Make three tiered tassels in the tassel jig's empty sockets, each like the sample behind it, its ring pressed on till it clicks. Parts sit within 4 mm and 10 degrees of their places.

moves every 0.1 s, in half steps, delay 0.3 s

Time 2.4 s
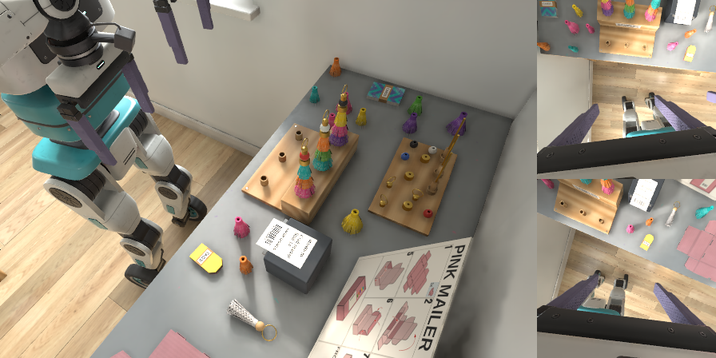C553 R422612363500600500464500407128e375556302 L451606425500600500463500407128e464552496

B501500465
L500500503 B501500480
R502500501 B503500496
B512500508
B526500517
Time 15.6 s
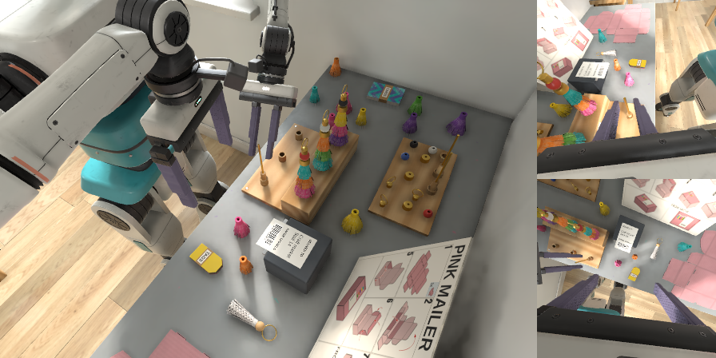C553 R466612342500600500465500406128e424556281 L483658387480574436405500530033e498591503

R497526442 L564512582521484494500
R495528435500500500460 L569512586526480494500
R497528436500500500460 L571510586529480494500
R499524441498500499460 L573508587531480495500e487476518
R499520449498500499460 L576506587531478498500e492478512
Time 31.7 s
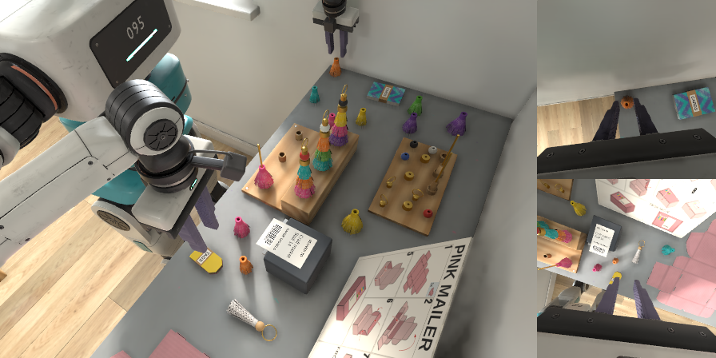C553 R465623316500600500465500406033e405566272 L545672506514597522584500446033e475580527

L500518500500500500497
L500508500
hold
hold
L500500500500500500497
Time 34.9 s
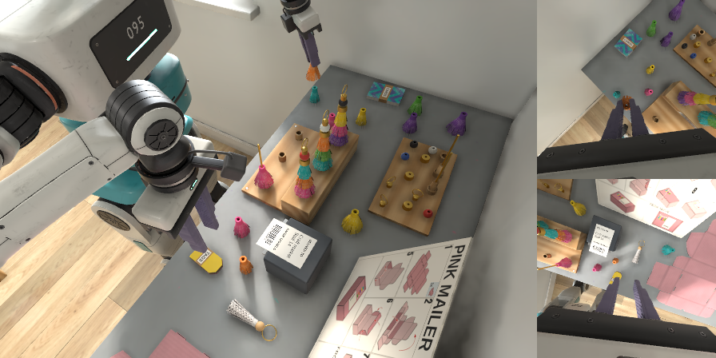C553 R465623316500600500465500406033e405566272 L519643453526596508530500404015e485573519

L452482400499538502500
L450482401499536502500e551470414
L449482400499536502500e546470405
L449482400499534502500e538474401
L446484403499526502500e531476391
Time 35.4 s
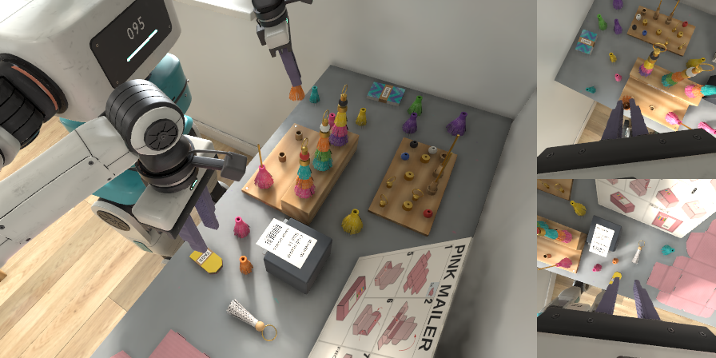C553 R465623316500600500465500406033e405566272 L505637426526597499494501400015e501565497

L448484404497518500500e522476389
L448488407497510500500
L452494418
L465506443
L479518469
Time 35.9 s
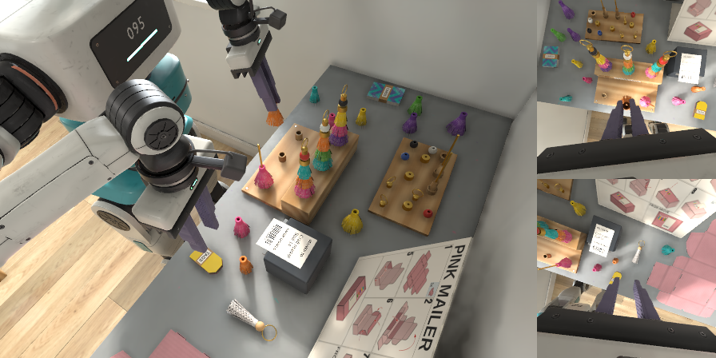C553 R465623316500600500465500406033e405566272 L491632399525597493470500404015e509558466

L492534488
L498542496
L500534500
L500520500
L500510500
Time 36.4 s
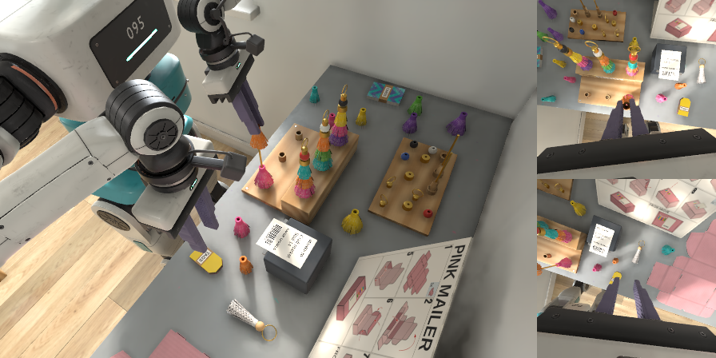C553 R465623316500600500465500406033e405566272 L484637388525597492470500405015e510561454

hold
hold
hold
L499504502
L499510502
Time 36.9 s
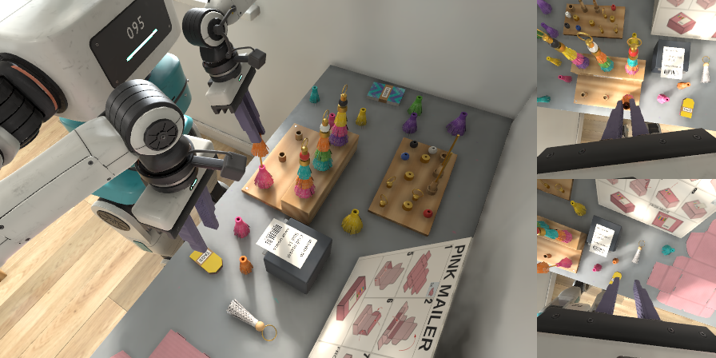C553 R465623316500600500465500406033e405566272 L484641387524597492470500405015e510563453

L499514502
L500518500
L500524500
L500532500e501514493
L500546500e501516490
L500556500e502528489
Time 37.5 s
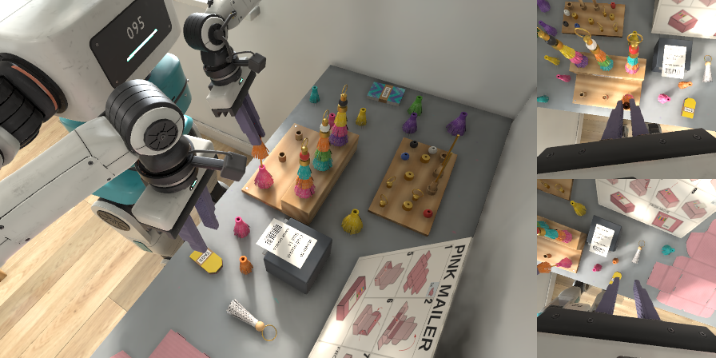C553 R465623316500600500465500406033e405566272 L484645388524597492470500405015e510566453

L500558500
L500556500
L500546500
L500530500
L500514500
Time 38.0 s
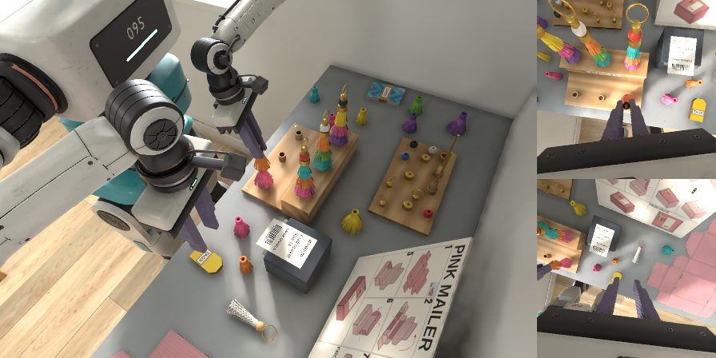C553 R465623316500600500465500406033e405566272 L484659388524597492470500405015e511573450

hold
hold
L499500502
L500500500500500500517
L500500500
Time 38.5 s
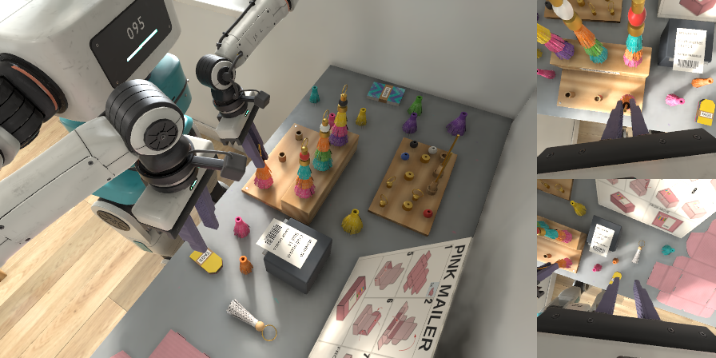C553 R465623316500600500465500406033e405566272 L484664388524597492470500405016e511576450

hold
hold
hold
hold
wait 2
L500474500
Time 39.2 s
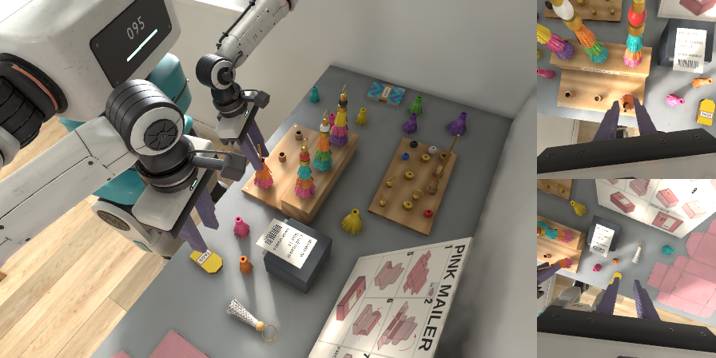C553 R465623316500600500465500406033e405566272 L484664388524597492470500405033e511576450

L502444501
L503422505502502501500
L505412512502506501500e495442530
L512424523503508503500e496448547
L517444536503510505500
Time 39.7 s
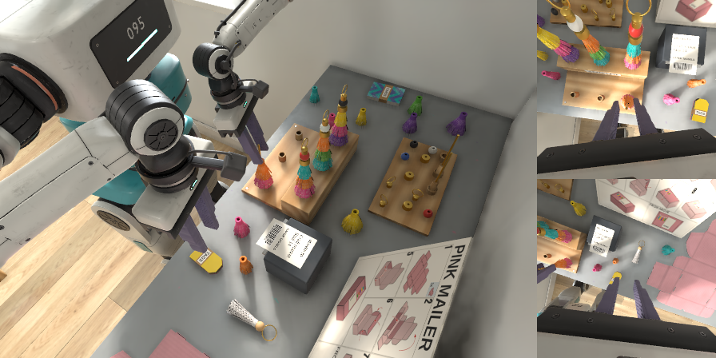C553 R465623316500600500465500406033e405566272 L484654388524597492469500405033e511570452

L525470551502512507500
L533494566502514507500
L538514578505516507500
L542524586506518508500
L542530589506518508500
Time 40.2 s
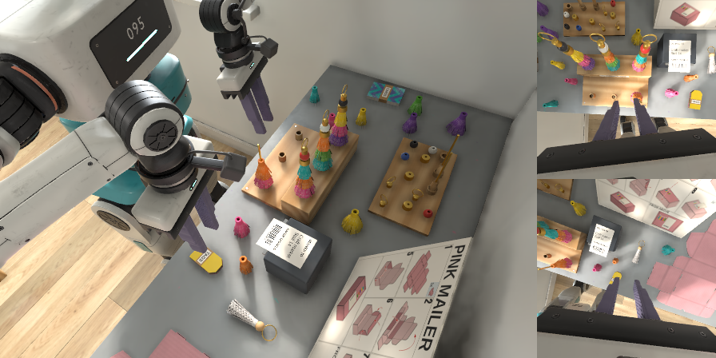C553 R465623316500600500465500406033e405566272 L490641400519598491459499409033e509564473

L542532589506518508500e456522605
L543532588506520508500e451518593
L542530586506520508500
L542532589508520507500
L542532589508520507500
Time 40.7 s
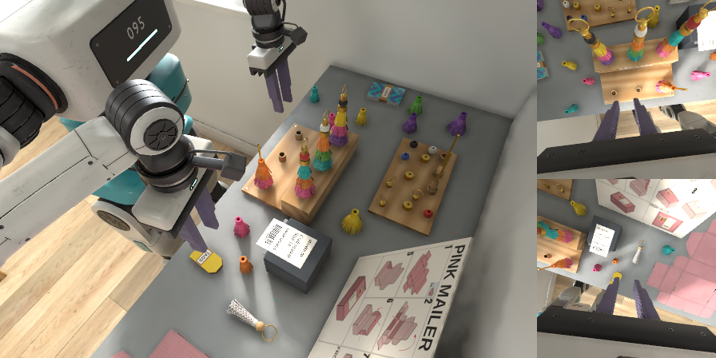C553 R465623316500600500465500406033e405566272 L501649424509599493444499417033e499571503

L542532589508518507500
L542532589507518504500
L542532589506516502500
L540534588505512504500
L541534584
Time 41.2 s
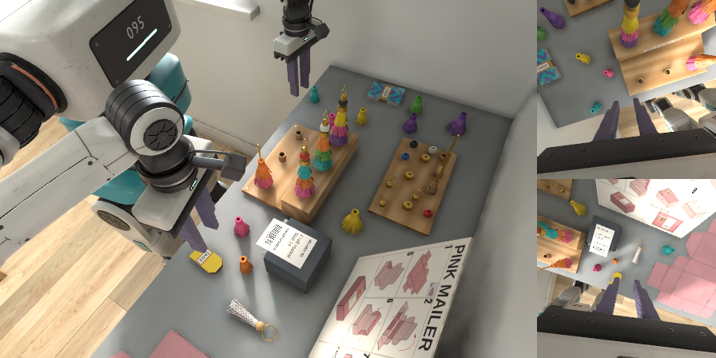C553 R465623316500600500465500406033e405566272 L513658449502600498430500429033e485576519

L538534575
L528530556
L517526533
L508520515
L505514504
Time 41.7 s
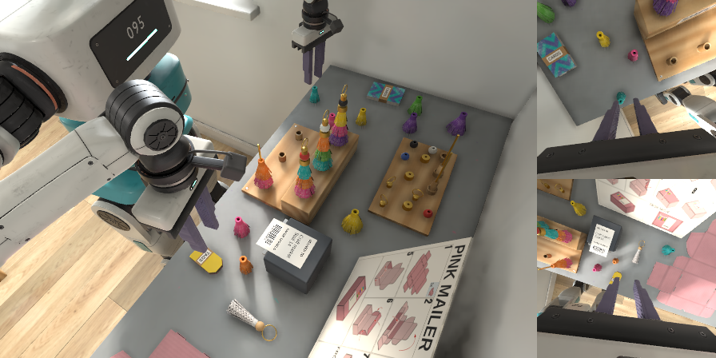C553 R465623316500600500465500406033e405566272 L523667470499600499426499433033e477579526

L501508498
L498502499
hold
hold
L500512500500500500497
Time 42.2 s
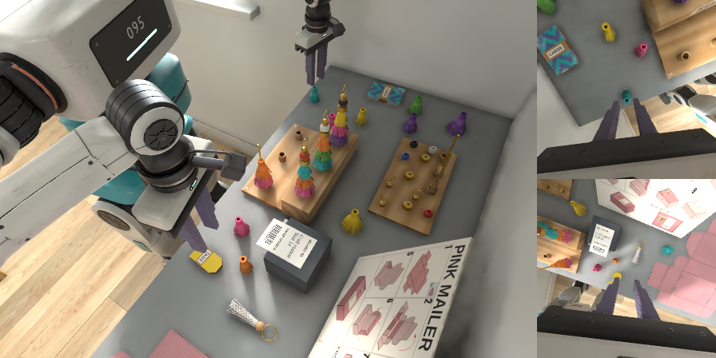C553 R465623316500600500465500406033e405566272 L524670472500600500426500433033e477580526

L498526499500500500496
L498534499
L499536502e512500492
L499530502
L500520500501500498497
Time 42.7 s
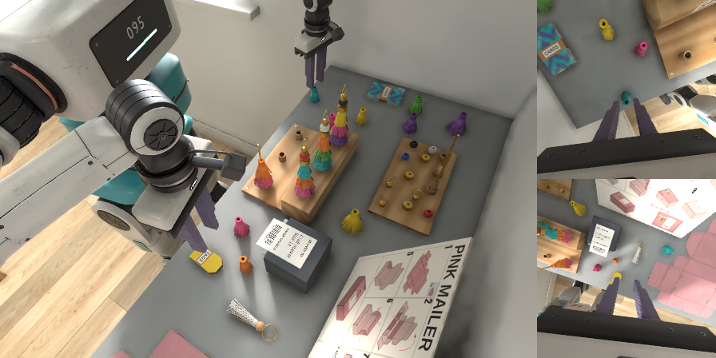C553 R465623316500600500465500406033e405566272 L524675472500600500426500433033e478581525

L500512500
L500504500500500500500
L500500500
hold
L500498500500500500497
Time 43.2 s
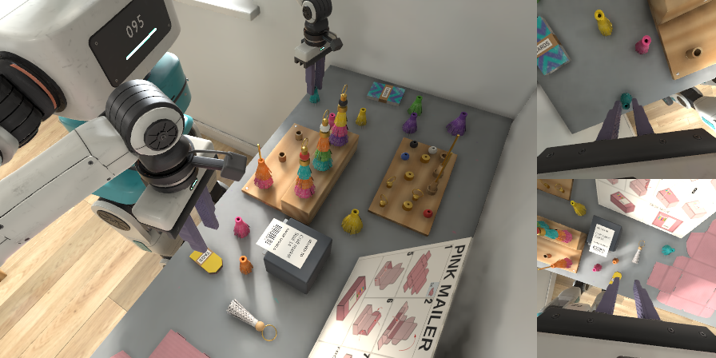C553 R465623316500600500465500406033e405566272 L524680472500600500426500433026e480581523

L500498500500500500496
hold
L500500500500500500497
hold
L500500500500500500497
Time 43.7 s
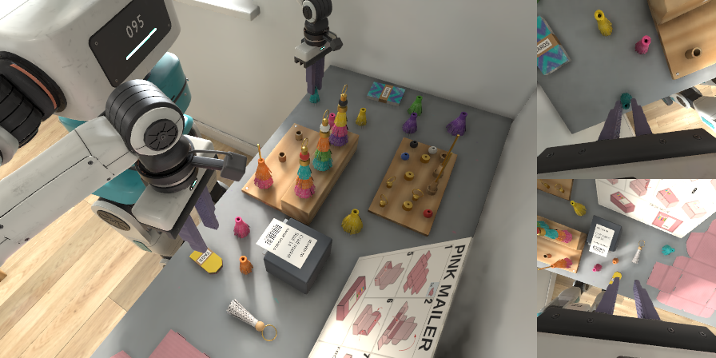C553 R465623316500600500465500406033e405566272 L524680472500600500426500433022e480581524

hold
L500500500500500500497
hold
hold
L500500500500500500496
L500500500500500500509
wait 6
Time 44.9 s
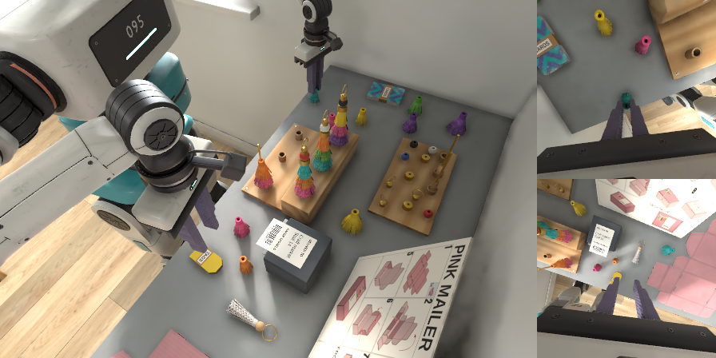C553 R465623316500600500465500406033e405566272 L524680472500600500426500433016e480581524

L495476488
L487450473
L475434452
L466430436
L461430426
Re502500501 L462434422e535478472
L460438421e541472464
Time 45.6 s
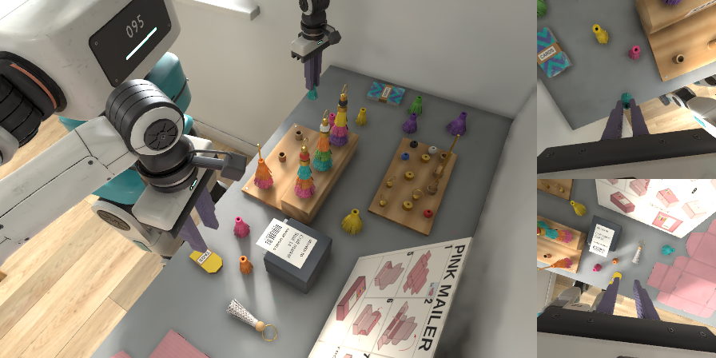C553 R465623316500600500465500406033e405566272 L520669464501600500426501432016e480579523

L459442419
L458452414
L458462408
L458468405
L456470404e552470415
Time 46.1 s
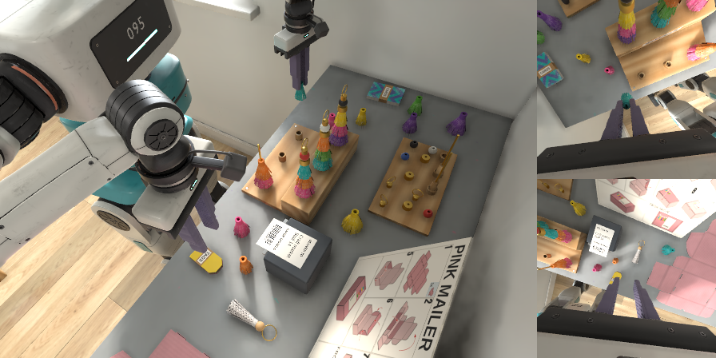C553 R465623316500600500465500406033e405566272 L508651442500600501426501432016e492572512

L456468407e545466409
L456466407
L456466407
L456466407
L457470410
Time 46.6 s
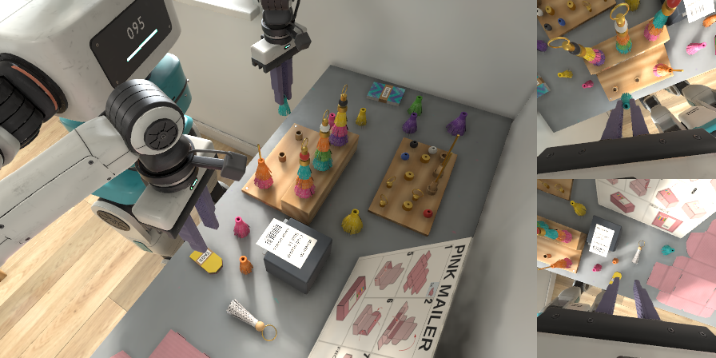C553 R465623316500600500465500406033e405566272 L496642416500600501426501433016e506564487

L460478415e505476406
L470492434
L480508459
L490526481
L497538495
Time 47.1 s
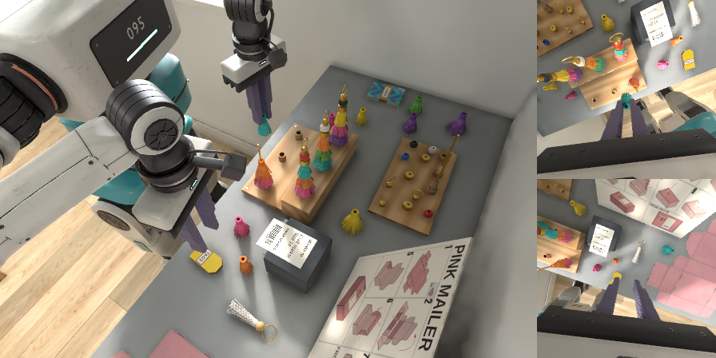C553 R465623316499600500465500406033e405566272 L485634392500600501426501433016e509558460

L500532500
L502520501
hold
L500502500
hold
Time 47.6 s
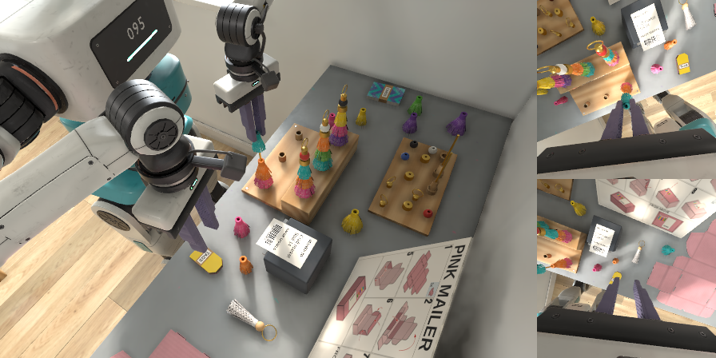C553 R465623316500600500465500406033e405566272 L483641388500600500426500433016e510562457

hold
L499506502
L500510503
L502514501
L500518500
L500526500
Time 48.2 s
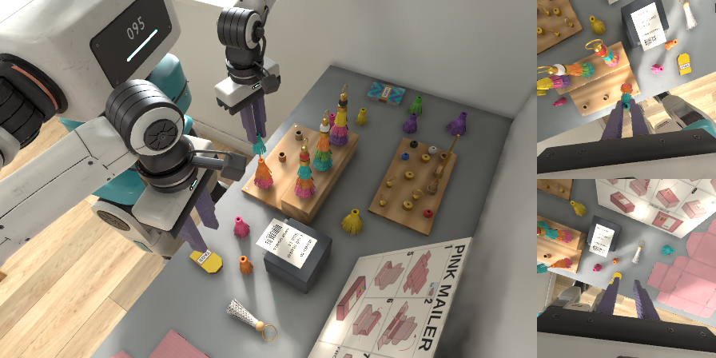C553 R465623316500600500465500406033e405566272 L483643388500600500426500433016e510563457

L500534500
L500544500
L500550500e502520491
L500544500
L500532500
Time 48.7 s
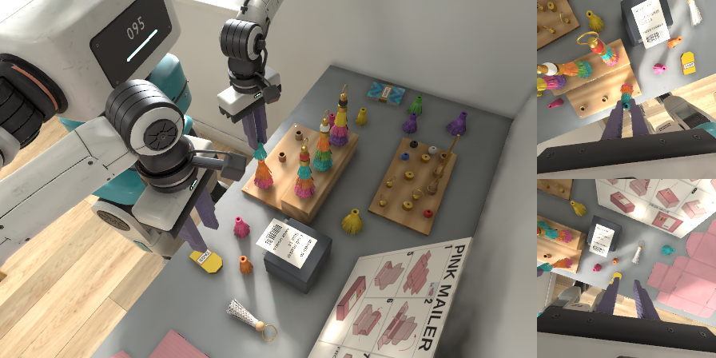C553 R465623316500600500465500406033e405566272 L483650388500600500426500433016e511568456

L500518500
L500506500
hold
hold
L500498500500500500517
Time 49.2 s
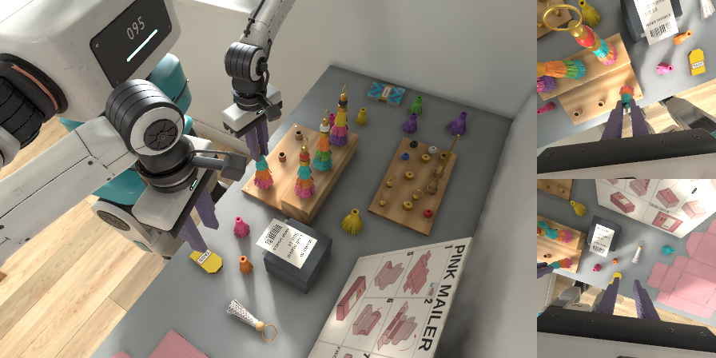C553 R465623316500600500465500406033e405566272 L483659388500600500426500433016e511571454

hold
L500500500
hold
hold
hold
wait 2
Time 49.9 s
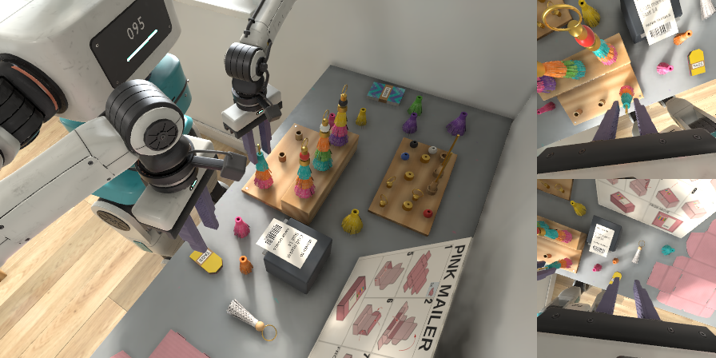C553 R465623316500600500465500406033e405566272 L483659388500600500426500433033e511571454

R508478497 L498476499
R519456493 L497452497
R532442485 L492436491
R540440482 L486434483
R539454486500500497500 L478446468
R531474492 L473462458
R517488496 L476478458e488480453
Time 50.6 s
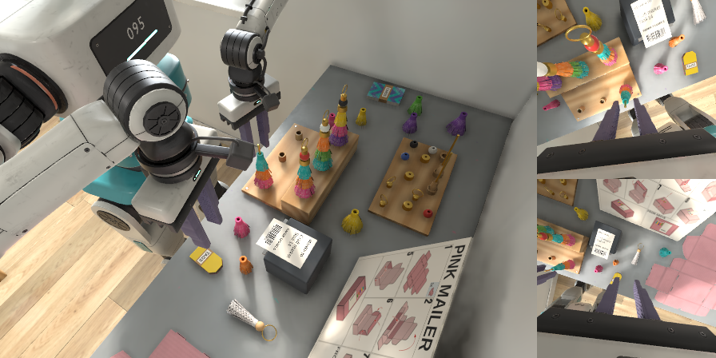C553 R470613314500600500465500406033e410562274 L482648386500600500426500433033e510565454

L483492464e490488462
L491500479e496502478
L498500493e500502494
hold
hold
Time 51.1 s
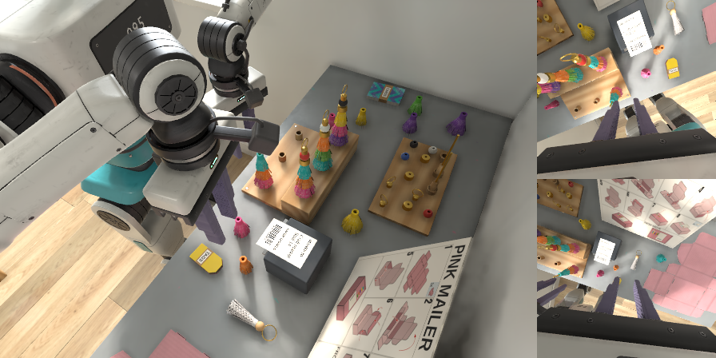C553 R476608312501600500465500406033e413561275 L476640377500600501426500433033e508561443

B499500501
B495500507
R500500500 B489500518
B481500532
R500498503 B474499544
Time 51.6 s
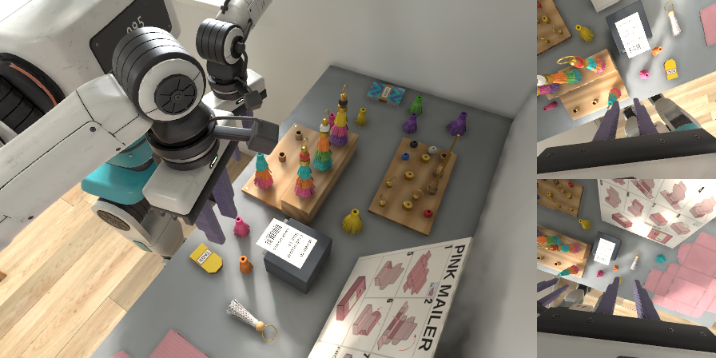C553 R476608313501600500465500406033e413561276 L476640377500600500426500432033e507561444

L499500504 B468498554
B463498563
R499500502 B460498569
B458497572
B457497574
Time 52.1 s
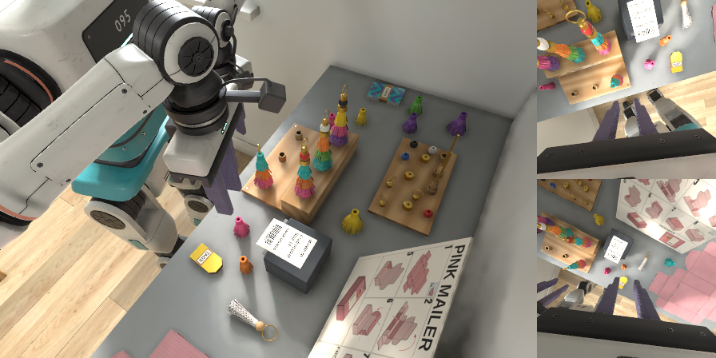C553 R477608329501600500480500402033e422561284 L467641393500600500438500422033e484561467

R501500498500500500500 B457497573
R500500500 B460497569
B464497562
L501500498 B468498554
B474499544
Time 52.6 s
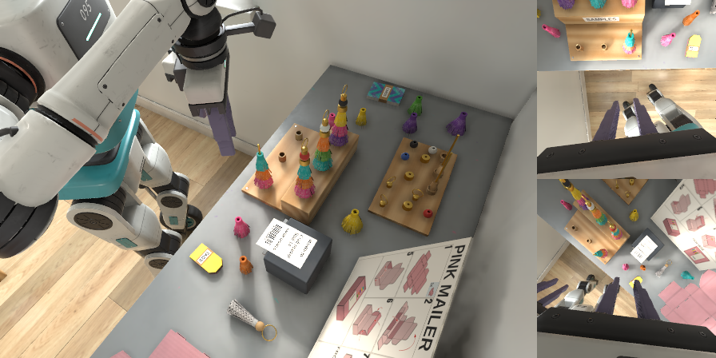C553 R473608359500600500508500400033e433560300 L446640417500600500462500408033e442561493

R501500498 B481500533
B489500520
R503502497 B497500508
L503500497 B508500507
B522500517
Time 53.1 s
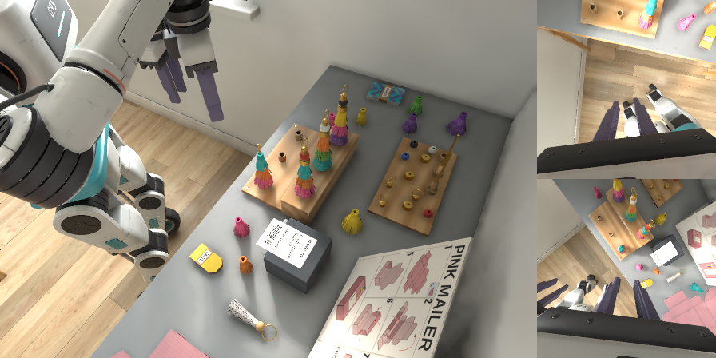C553 R466608376501600500525500403033e437560310 L429640429500600500479500402033e416561502

L503502503500500500500 B535501529
B546502538
B554502545
R500500503 B559502549
B560503550
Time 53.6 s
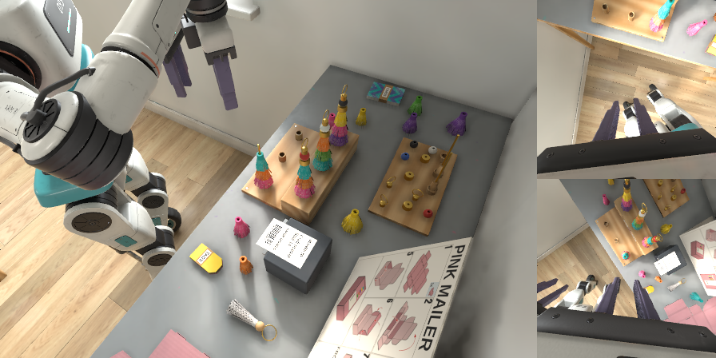C553 R479608387501600500532500405033e458561321 L438640437500600500486500401033e422561511

B557503548
B551502543
B542502536
B531501526
R497498497 B518500515
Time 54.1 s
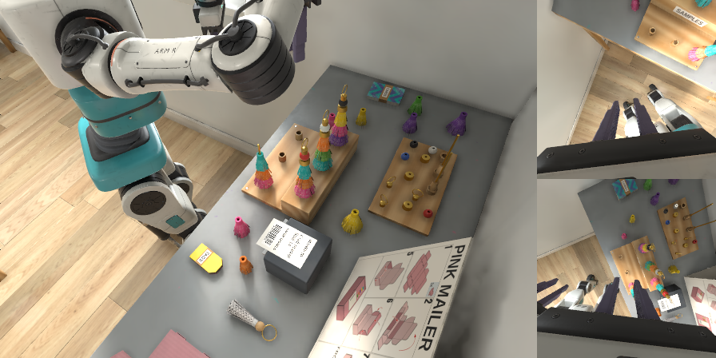C553 R512608423500600500549500413033e503561354 L463641464500600500504500400033e433561533

R497498495 B506500504
L498498496 B501500493
B502500484
B505500476
R504502501 B508500468
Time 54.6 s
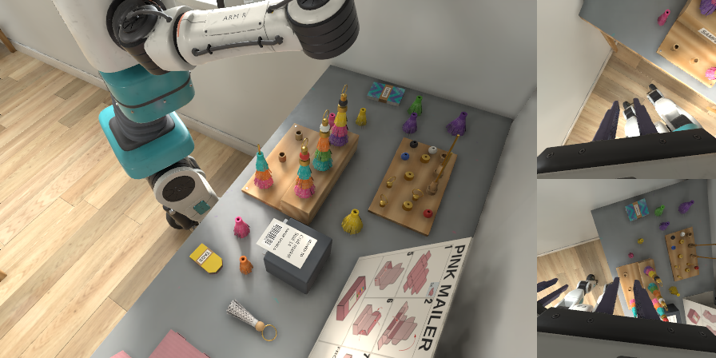C553 R522608437500600500555500416033e514561364 L470640475500600500511500401033e436561540

R501500498 L501500498 B510500460
B512499453
L501500498500502500500 B513499446
B514499440
B516499435
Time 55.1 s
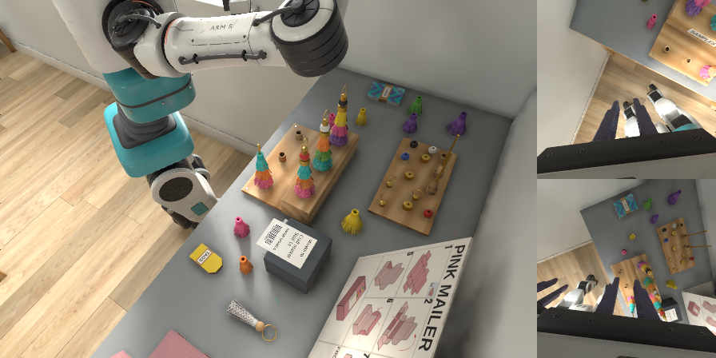C553 R524608424500600500544500410033e507561351 L478640468500600500499500400033e454561536

R500500497 B517499430
B517499426
R498500499500502500500 B518499423
B519499421
R500500500 B519499419
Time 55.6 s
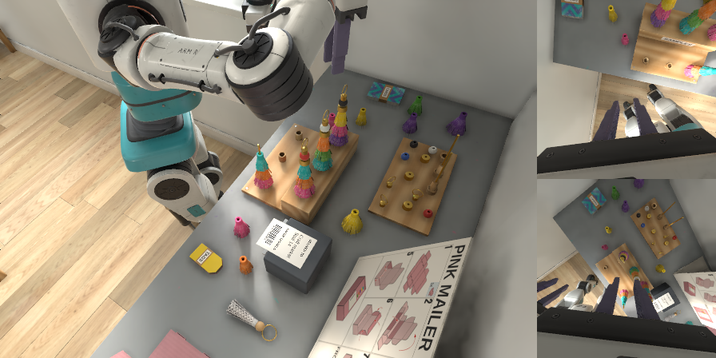C553 R526608397501600500521500402033e490561330 L492640451500600500473500404033e486561522

B519498419
B518498421
B518499423
B518499425
B517499428
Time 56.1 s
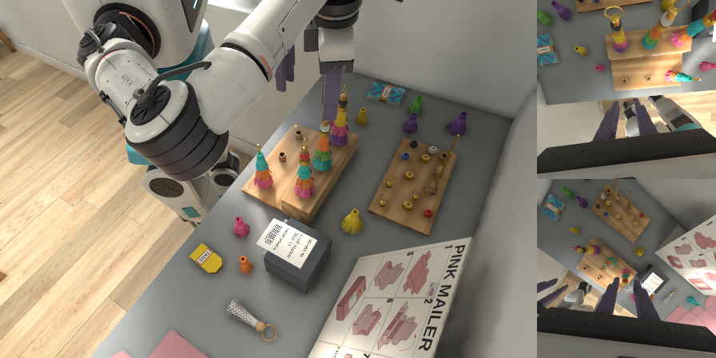C553 R518608364501600500489500401033e464561311 L502640426500600500445500416033e519561496

B516499433
R500500500 B514499439
B513499445
B511499451
B510500458
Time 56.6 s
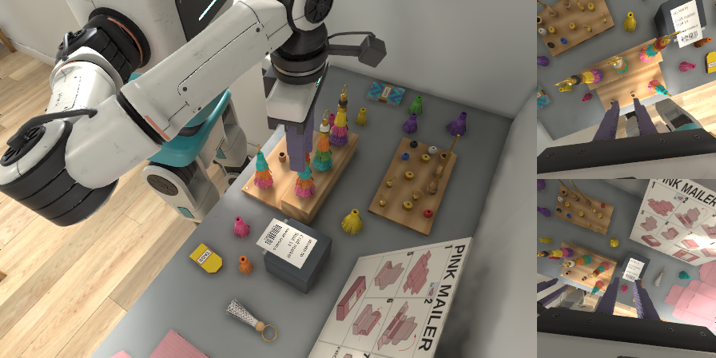C553 R503608338501600500462500407033e437561302 L505640402500600500424500435033e539561466

B508500466
R502500501 B506500475
L500500503 B504500483
R502500501500498500500 B502500491
hold
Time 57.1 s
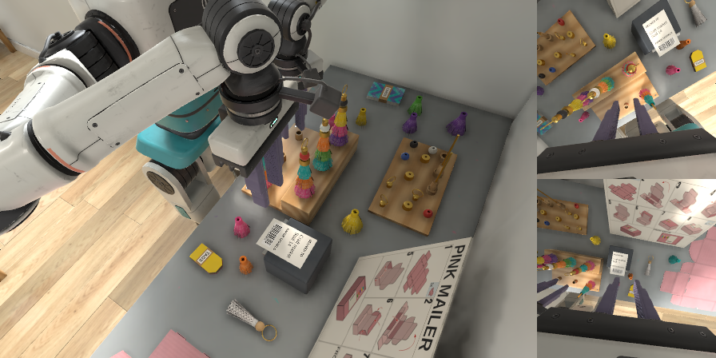C553 R491608325501600500447500415033e422561301 L503640388500600500415500448033e547561447

hold
hold
L500500500500498500500
hold
hold
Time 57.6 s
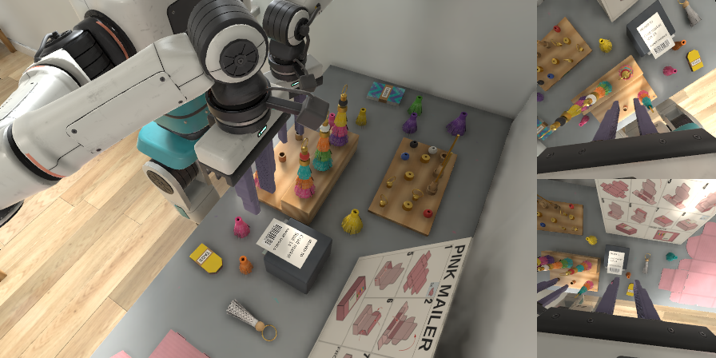C553 R489608324501600500446500416033e420561301 L503640387500600500413500450033e548561445

L503474500
L508446499
L523430498
L538428499498502499500
L561434497496506499500
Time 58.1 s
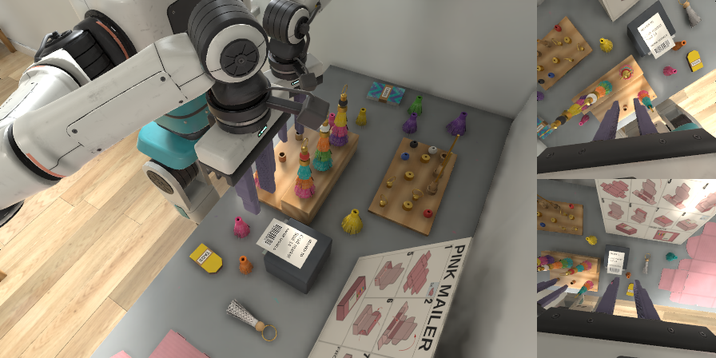C553 R489608324501600500446500416033e420561301 L503636387500600500414500449033e548559447

L582444497494508498500
L596462496494510495500e513494549
L603478494494510495500e513502543
L607494495493510496500e514512542
L606510497491512495500
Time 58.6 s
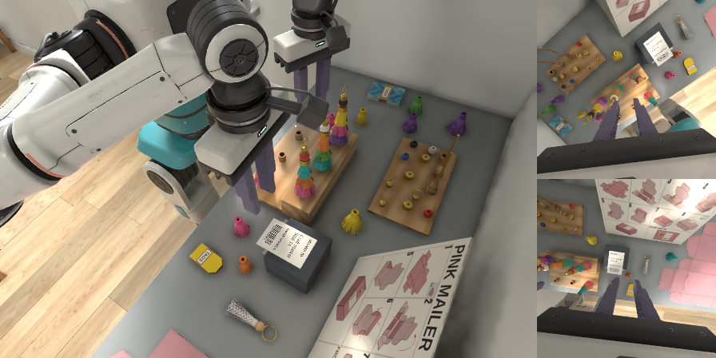C553 R489608324501600500446500416033e420561301 L519619386501600496411499453033e550554458

L601528500491512495500
L595544500491510495500
L594550502491510495500
L594550505491510495500
L595544506491510495500e507528522
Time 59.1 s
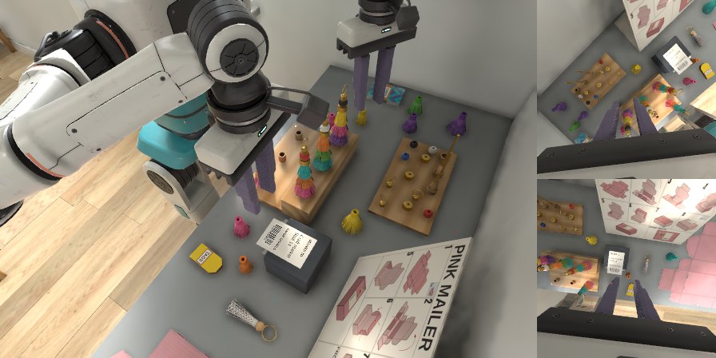C553 R489608324501600500446500416033e420561301 L548621385504599488407499463033e555561468

L598538506491512495500e505524515
L600534504490512496500e505528510
L600534504491510498500e503530503
L598534503493508496500e501524493
L588532502494506498500e500522482
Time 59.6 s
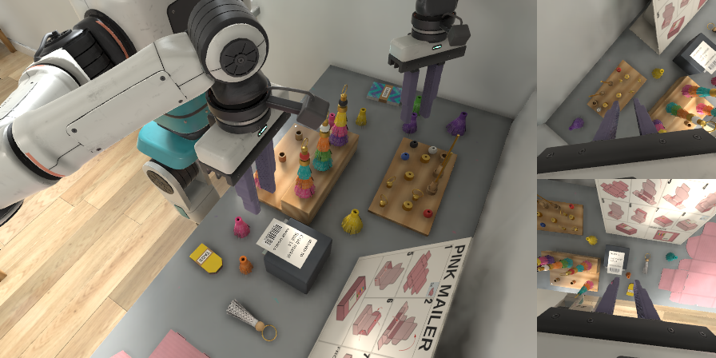C553 R489608324501600500446500416033e420561301 L574634386505598480404500473033e557570474

L565528501e499524480
L543524500e499516480
L520520499
L506514500
L500508500
